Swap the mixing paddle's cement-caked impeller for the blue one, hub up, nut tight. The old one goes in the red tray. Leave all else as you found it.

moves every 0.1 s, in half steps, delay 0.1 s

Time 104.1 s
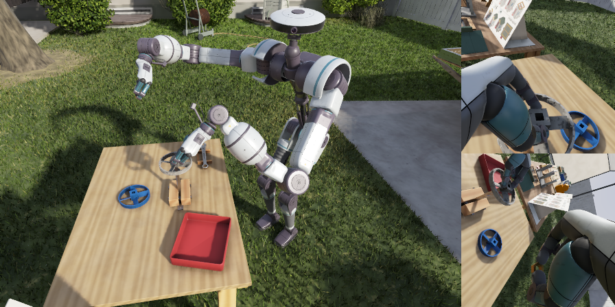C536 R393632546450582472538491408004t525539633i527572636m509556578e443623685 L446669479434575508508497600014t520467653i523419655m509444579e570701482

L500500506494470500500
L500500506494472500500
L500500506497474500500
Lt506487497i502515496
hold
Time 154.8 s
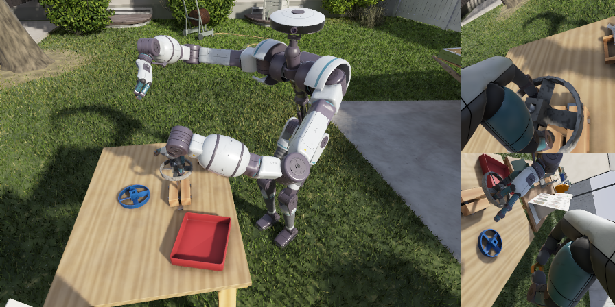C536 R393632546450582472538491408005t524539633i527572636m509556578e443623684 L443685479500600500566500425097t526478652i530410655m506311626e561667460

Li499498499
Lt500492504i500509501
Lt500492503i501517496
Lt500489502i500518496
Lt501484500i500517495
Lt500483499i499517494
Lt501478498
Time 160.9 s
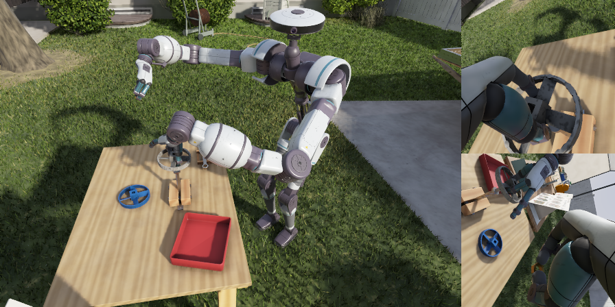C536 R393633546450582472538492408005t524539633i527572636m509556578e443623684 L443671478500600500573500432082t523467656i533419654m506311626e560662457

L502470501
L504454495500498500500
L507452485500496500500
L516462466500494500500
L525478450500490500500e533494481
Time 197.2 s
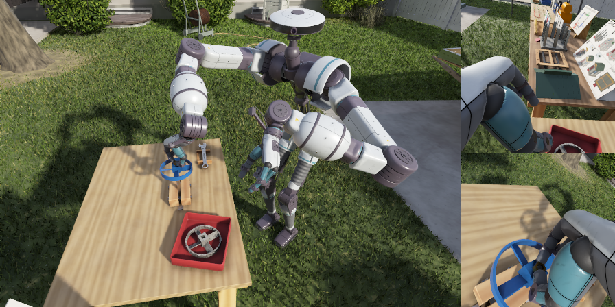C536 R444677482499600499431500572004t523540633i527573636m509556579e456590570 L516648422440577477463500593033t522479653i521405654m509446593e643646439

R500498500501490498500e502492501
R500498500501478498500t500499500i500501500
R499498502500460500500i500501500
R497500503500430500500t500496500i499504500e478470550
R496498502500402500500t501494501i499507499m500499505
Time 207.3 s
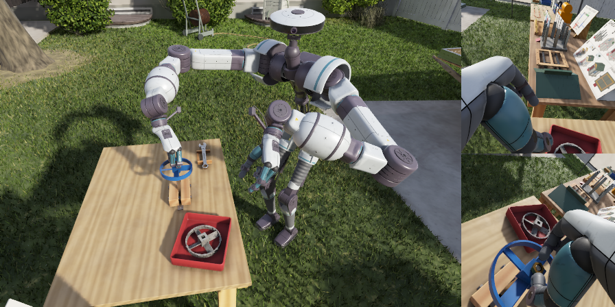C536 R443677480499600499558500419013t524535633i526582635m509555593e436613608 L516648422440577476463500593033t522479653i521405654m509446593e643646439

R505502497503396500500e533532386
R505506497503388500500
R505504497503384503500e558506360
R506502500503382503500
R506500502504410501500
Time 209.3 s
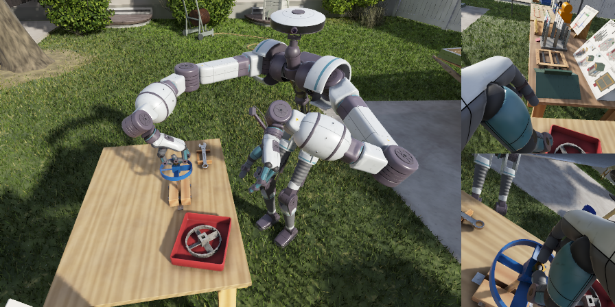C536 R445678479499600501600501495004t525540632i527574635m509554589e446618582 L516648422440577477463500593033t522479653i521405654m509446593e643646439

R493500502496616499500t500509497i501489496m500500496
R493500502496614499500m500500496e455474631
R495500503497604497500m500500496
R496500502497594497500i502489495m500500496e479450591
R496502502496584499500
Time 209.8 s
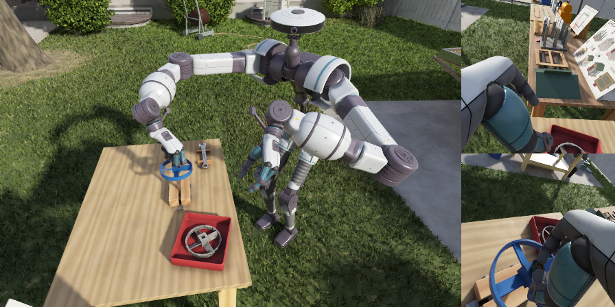C536 R444678480499600502563502422003t524540632i527574636m509554584e436611609 L516648422440577477463500593033t522479653i521405654m509446593e644646439

R497502503496574499500m500500496e496432550
R497502503497566500500
R499502502497564500500
R499502502499562502500m500502499e517416502
R500502503500558500500
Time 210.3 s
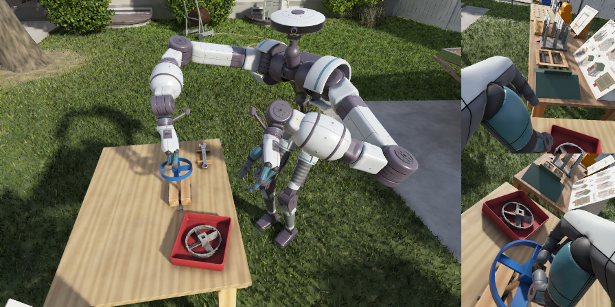C536 R443678480500600500501500400003t524540632i527573636m509555579e437592615 L516648422440577477463500593033t522479653i521405654m509446593e643646439

R500502503500556500500e511462494
R500504503500558500500e502494494
R500502503500564500500
R500502503500570500500
R502502501499574502500
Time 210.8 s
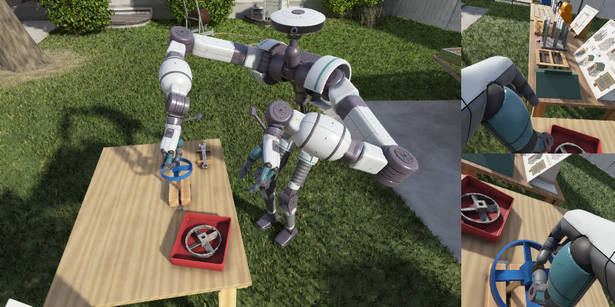C536 R443678481501600500456501410004t524540632i527573636m509556579e439586612 L516648422440577477463500593033t522479653i521405654m509446593e643646439

R503502503500584503500e520478443
R503502503502600501500
R504502501503612500500e538480398
R504502501503616500500
R504500501502618501500e546504386
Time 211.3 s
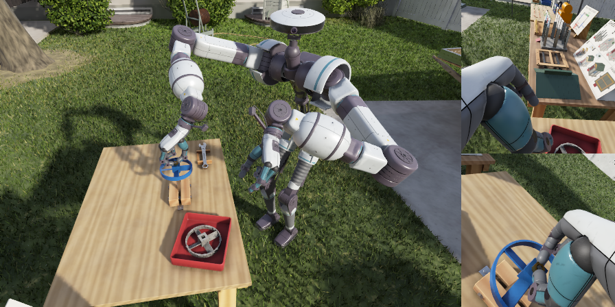C536 R443678482501600499402501481004t524540633i527573636m509556579e446583594 L516648422440577476463500593033t522479653i521405654m509446593e643646439

R504502501503618503500
R506502500504618501500e546530395
R504502498504616498500
R504502498503588500500e533532431
R503502497503546500500
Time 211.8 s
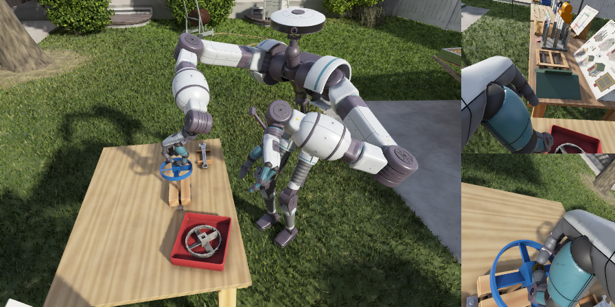C536 R444678482500600499424500565004t523540633i527573636m509556579e455590572 L517648422440577476463500593033t522479653i521405654m509446593e643646439

hold
hold
hold
Rt502506498i502492496
R500502500501498498500t500502500i500498499
R500502500501496498500t500499500i500501500
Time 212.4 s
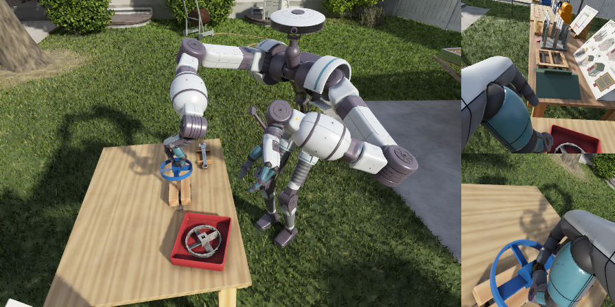C536 R444678482499600500431499573004t524540633i527573636m509556579e456590570 L516648422440577477463500593033t522479653i521405654m509446593e643646439

R500502500501492498500
R500500500500478500500t500499500i500501500
R500500500500460500500t500498500i500501500
R497498500500428500500t500496500i499503500e477472551
R497498500500402500500t500492502i499509499m500499505e467466575
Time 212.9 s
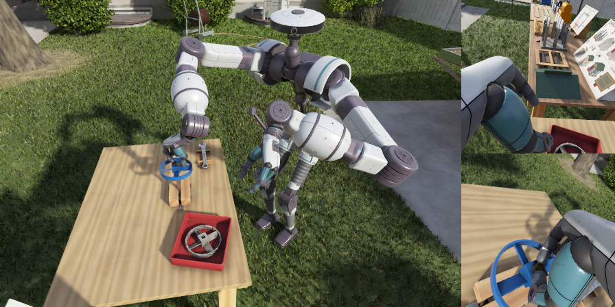C536 R444678482500600501418499557007t523538633i527575636m509556579e454587575 L516648422440577477463500593033t522479653i521405654m509446593e643646439

R496496502500386500500t501495500i499509498m500498509e459464599
R496496502498382499500t501499500i500505499m500498509
R494498500498382499500t501502499i500499500m500500507e455488612
R496502499498384499500t500502500i500498500m500500505
R497500497498388499500e461516606
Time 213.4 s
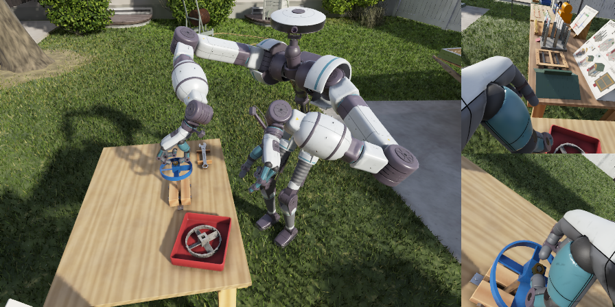C536 R443677482499600502407500464014t524534633i526582635m509554589e444583599 L516648422440577477463500593033t522479653i521405654m509446593e643647439

R498496496497394497500m500500502e471510591
R498496496497406497500m500500501e483502565
R500502497497422497500
R498498496497434497500e488518532
R497502497498438496500
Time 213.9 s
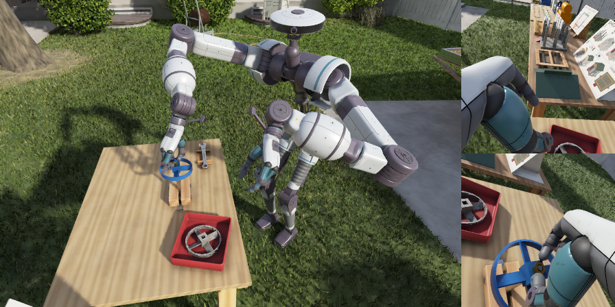C536 R443677481499600501467501406013t524534633i526582635m509554592e440585613 L516648422440577477463500593033t522479653i521405654m509446593e644646439

R495500496498438499500
R497500497498440499500e477584520
R498500499500442497500
R499502502501442496500
R500500497500434497500
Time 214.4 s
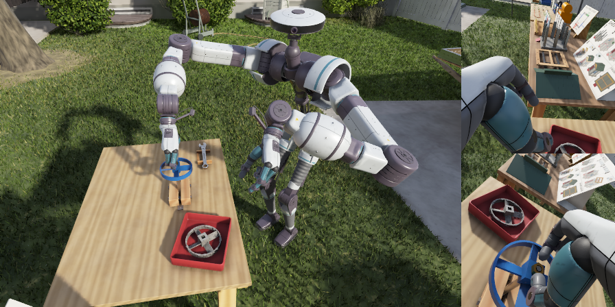C536 R443677480499600500513500401013t524534633i526582635m509554592e435602616 L516648422440577477463500593033t522479653i521405654m509446593e643646439

R503502497501428498500
R504502495501424498500e505562451
R504502495501416498500
R503502497501406498500e522542411
R504502498503396500500
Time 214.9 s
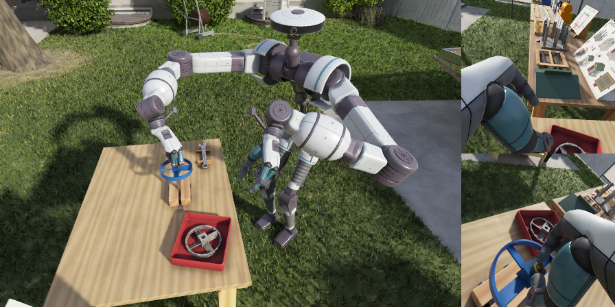C536 R443677480499600499576500436013t524534633i526582635m509554592e437617604 L516648422440577476463500593033t522479653i521405654m509446593e643646439

R504500498503388500500e547514369
R507504498504384501500
R507502498504382501500e568492363
R507502501504410501500
R504500501504454501500
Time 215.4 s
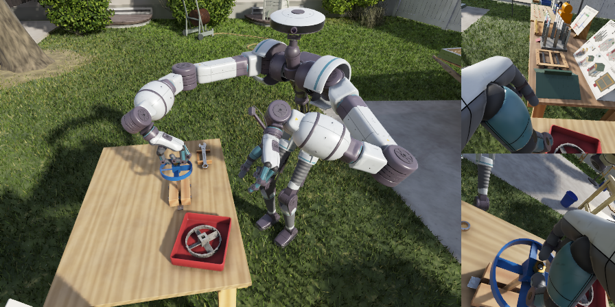C536 R444678480501600498598500518013t524534633i526582635m509554592e449619575 L516648422440577476463500593033t522479653i521405654m509446593e643646439

hold
R497500503
hold
R500500500502498501500t500502500i500498500
R501500498502488501500t500505500i500496500
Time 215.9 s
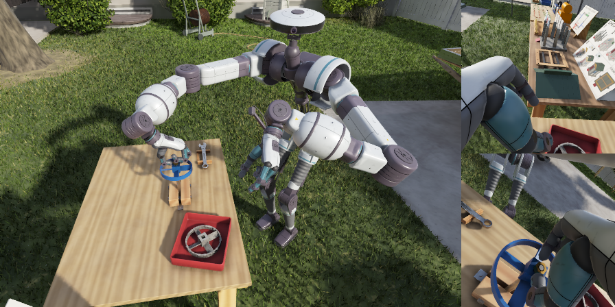C536 R444678480500600500596500528013t524535633i526581635m509554592e451619572 L516648422440577476463500593033t522479653i521405654m509446593e643646439

R500498500502480501500i500496500
Ri500496500
R499500502502498501500i500496500
R499500502500510500500t500501500i500496500
R500500500500520500500t500502500i501495500
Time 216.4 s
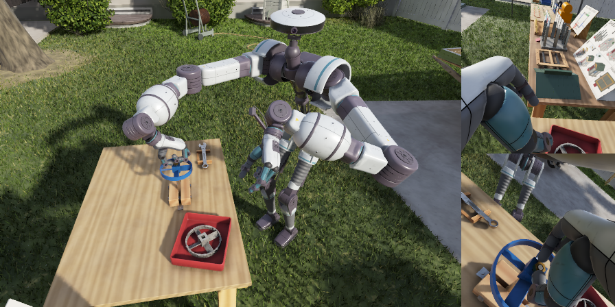C536 R445677480500600501594500535005t524539633i526575635m509554592e452619570 L516648422440577477463500593033t522479653i521405654m509446593e643646439

R497500500500540500500t500500499i500499499e477500538
R497502497500560500500t501504498i501496498m500500497
R496502499499586502500t501508496i501493496m500499496e451502593
R494502500497606500500i501491496
R493500502496616499500t501509497i502490496m500500496e442492637
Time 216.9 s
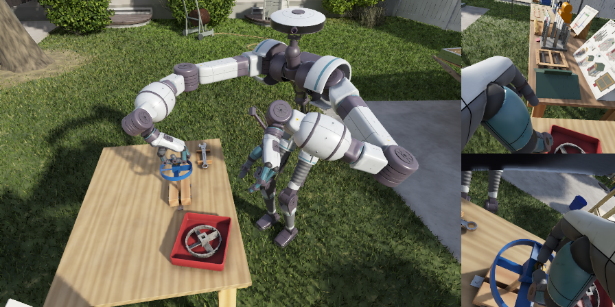C536 R444678479498600502599502487003t524541632i527575635m509554589e443619587 L516648422440577477463500593033t522479653i521405654m509446593e644646439

R493502502496616499500m500500496
R496500502496606499500m500500496e464466615
R496502502496596499500m500500496
R496502502496586499500m500500496e487446573
R497502503496576499500
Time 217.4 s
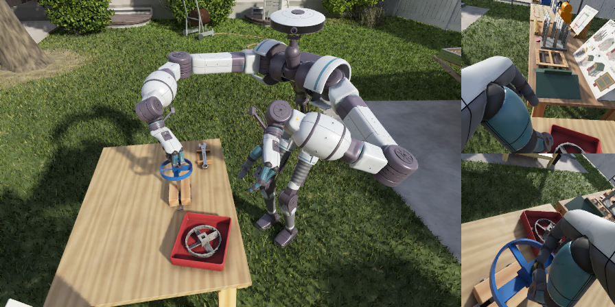C536 R443678480499600502544502410002t525541632i527574635m509554583e435610612 L516648422440577477463500593033t522479653i521405654m509446593e643646439

R499502502496570499500m500501497e501428535
R499502502497566500500e510410516
R499502502499564502500
R500502500499560502500m500502498
R502502501500558500500e512458489
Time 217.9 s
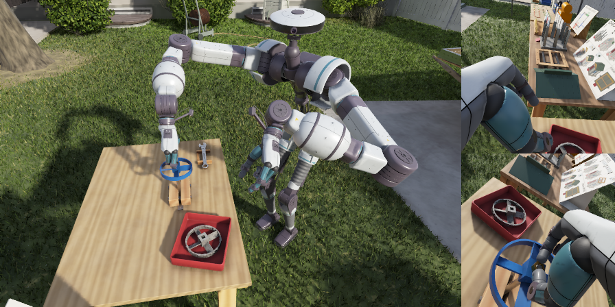C536 R443678480499600501494501400003t525541632i527574635m509555580e438591616 L516648422440577477463500593033t522479653i521405654m509446593e643646439

R500502503500558500500
R499502502500564500500
R502502501499572502500
R502502501500578503500
R502502501502588501500e520484438
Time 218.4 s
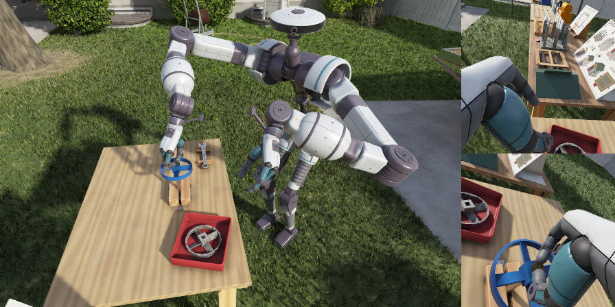C536 R443678481500600500442500418004t525541632i527574636m509556578e440586610 L516648422440577476463500593033t522479653i521405654m509446593e643646439

R502502501502600501500
R503502500502612501500e537488397
R503502500502616501500
R503502500502618501500e546508386
R503502500503618500500
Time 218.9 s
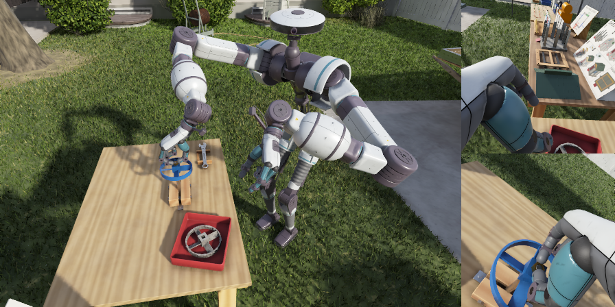C536 R444678482500600499400500494004t524540633i527574635m509556578e448585588 L517648422440577476463500593033t522479653i521405654m509446593e643646439

R504502498503618500500e546532395
R504504498503614500500
R504504498504582501500e533532431
R501504498
hold
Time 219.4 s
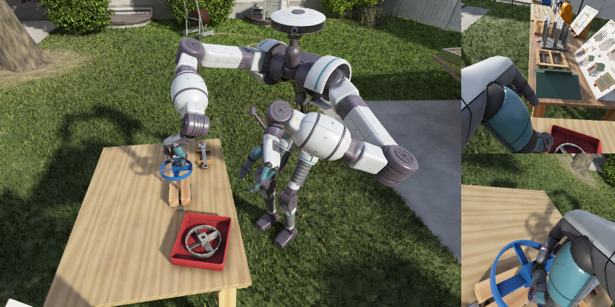C536 R444677482498600500430499572004t524540633i527573635m509556578e456591570 L516648422440577476463500593033t522479653i521405654m509446593e643646439

hold
Rt502506498i501494497
Rt500501500i500499500
R500504500501498498500t500499500i500501500
R500504500501492498500
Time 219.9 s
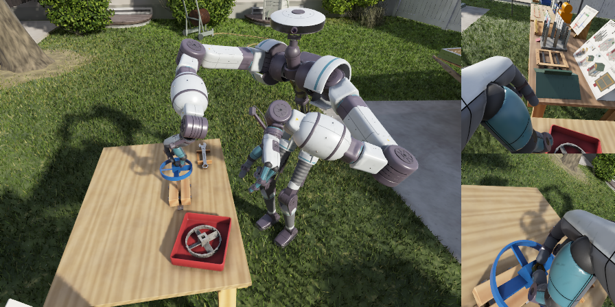C536 R444677482498600500430499572004t523540633i527573635m509556578e456591570 L516648422440577477463500593033t522479653i521405654m509446593e643646439

R499504502501478498500t500498500i500502500
R499502502501460498500t500498500i500502500
R497498500500428497500t500495501i499505500e477470551
R497496500500400497500t500493501i499507500m500499506
R496494502500386500500t501495500m500497509e460464595
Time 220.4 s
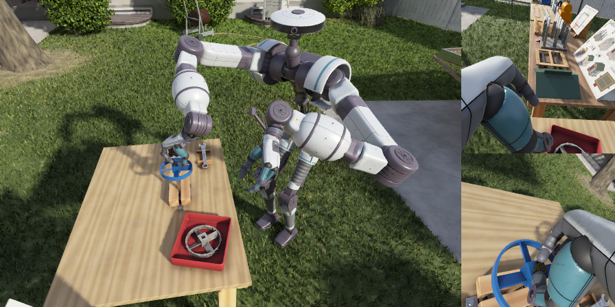C536 R444677481499600501406499533012t523534633i527579635m509556579e452586579 L516648422440577477463500593033t522479653i521405654m509446593e644646439

R497498503500382500500t501499500i499503500m500499510
R497498500498382499500t500502500m500500508e455490612
R497498497500382497500t500502500m500500506e458500612
R497498497498388499500
R497500497497392497500e471514589
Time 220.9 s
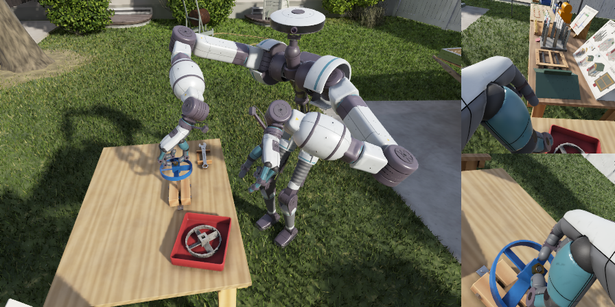C536 R443677481499600502421500439013t524534633i526582635m509554592e442584604 L516648422440577477463500593033t522479653i521405654m509446593e644646439

R497500497497406497500e482504566
R497496497497422497500
R500498497500434497500
R500502497500436497500
R498500496497438497500e486542519
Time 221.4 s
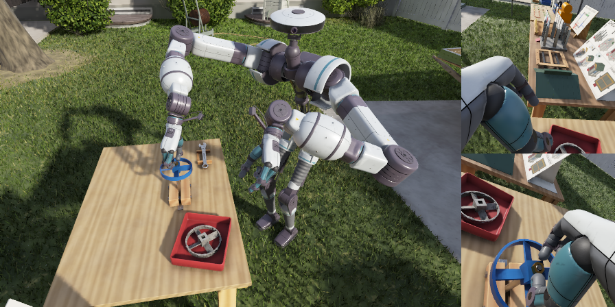C536 R443678481498600502477501403013t524534633i526582635m509554592e439588614 L516648422440577477463500593033t522479653i521405654m509446593e644646439

R498498496497440497500e488542511
R500498497500442497500
R500500497501440498500e487570497
R500500497500434497500
R500500497500428497500e495576472
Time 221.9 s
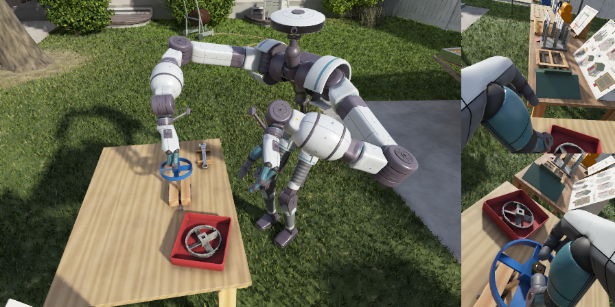C536 R443677480498600501529501404013t524534633i526582635m509554592e436602615 L516648422440577477463500593033t522479653i521405654m509446593e643646439

R501500496501424498500
R503498497501416498500
R505502497501406498500e521550409
R504504498503396500500
R505502497503388500500e546518371
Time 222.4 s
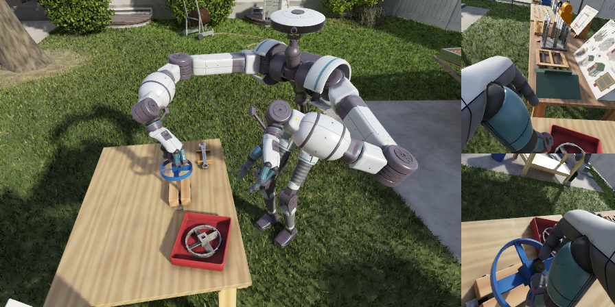C536 R443677480499600499591501459013t524534633i526582635m509554592e439616598 L516648422440577476463500593033t522479653i521405654m509446593e643646439

R507504498506384500500
R507500498506382500500e569500359
R506500500504410501500
R504498501504454501500
hold
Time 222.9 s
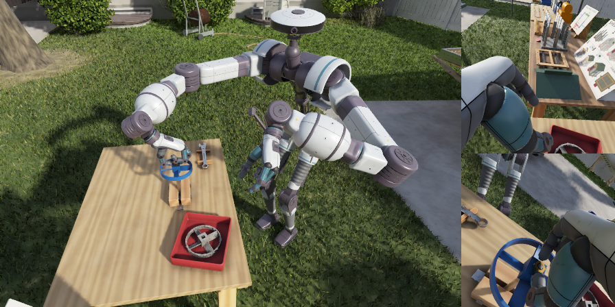C536 R445678480500600500596500528013t524534633i526582635m509554592e450618573 L517648422440577477463500593033t522479653i521405654m509446593e643646439

hold
R499500502502500501500
R500502497502498501500t500501500i500498500
R503502497500494500500t500504500i500495500
R501500498500492500500i501495500
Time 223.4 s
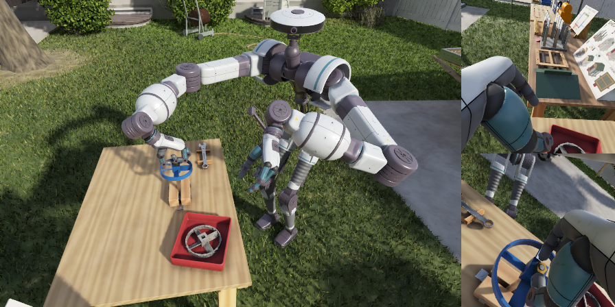C536 R444678480500600500595500530011t524535633i526580635m509554592e451618572 L516648422440577477463500593033t522479653i521405654m509446593e643646439

Rt500504500i501495500
R499500502500502500500i501495500
R499502502500510500500t500502500i500495500
R499502502500520500500t500502500i499500500
R497500500500538500500t500499499i500499499e477496538
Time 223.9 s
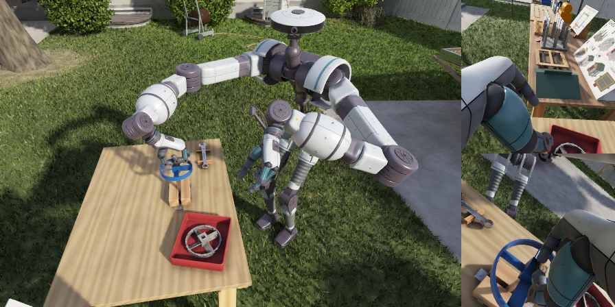C536 R445678480499600501597501523005t524539634i526575636m509554592e450618573 L516648422440577477463500593033t522479653i521405654m509446593e643646439

R496502499500560500500t501502498i501496498m500500498
R496500499500588500500t501506497i501492496m500499496e451498596
R494502500497608500500t501508497i502490496
R492500501496616499500m500500496e446484636
R493500502496614499500i502490496m500500496
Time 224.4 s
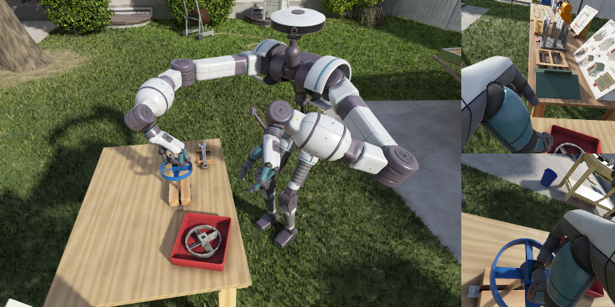C536 R444678479498600502589502454003t525540632i527574635m509553588e440616595 L516648422440577477463500593033t522479653i521405654m509446593e644646439

R493500502496602499500m500500496e471460607
R496500502496590499500m500500496
R496500502496582499500m500500496e490438566
R497502503496574499500
R497500503497566500500m500501497
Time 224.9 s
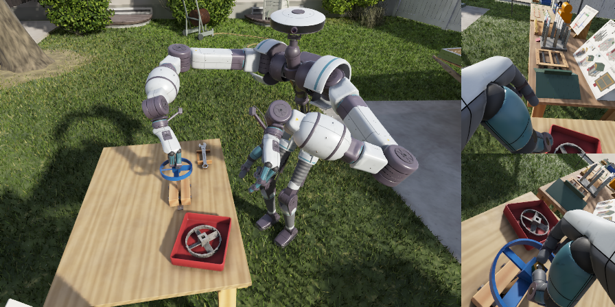C536 R443678480499600501531502405003t525540632i527574636m509553582e436603614 L516648422440577477463500593033t522479653i521405654m509446593e643646439

R497500503497560500500e511422515
R499500502497558500500
R499502502497558500500m500501498
R500502503500558500500e511462494
R500502503500556500500e501502493
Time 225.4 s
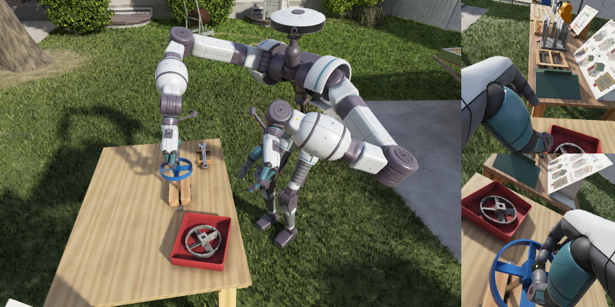C536 R443678481500600501476501403004t524540632i527573636m509555579e439586614 L517648422440577477463500593033t522479653i521405654m509446593e643646439

R500502503500558500500e493530496
R500502503499566502500
R500502503499578502500
R502500501502586501500
R503502503502600501500e524488420
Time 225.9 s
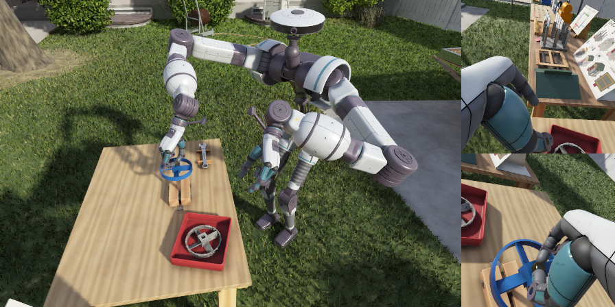C536 R443678481500600500428500430004t525540632i527573636m509555579e439589609 L516648422440577476463500593033t522479653i521405654m509446593e643646439

R503502503502612501500e534486400
R504502501502618501500e542490388
R504502501502620501500
R506502500502620501500e546522386
R504500498503620500500e546530395
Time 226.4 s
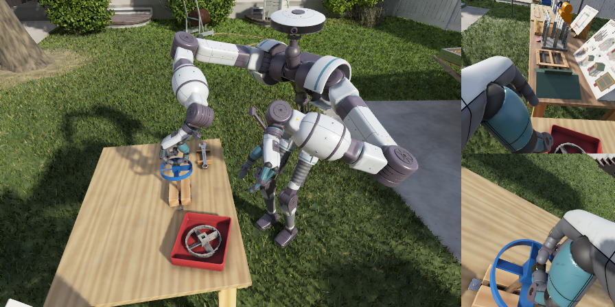C536 R444678482500600499402500522004t524539632i527573636m509555579e448589584 L517648422440577476463500593033t522479653i521405654m509446593e643646439

R504502498503620500500
R504502498504616498500e544542413
R504504498504600498500e546516426
R503502497503576500500e541496443
R501502496501544498500
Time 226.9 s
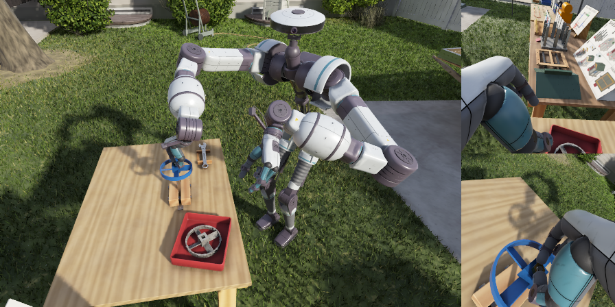C536 R444678482499600500455499589005t522539633i527573636m509555579e458594565 L516648422440577476463500593033t522479653i521405654m509446593e643646439

hold
hold
R501502498501500498500t505509497m500501500
hold
Lt500501501i500498501m500500502
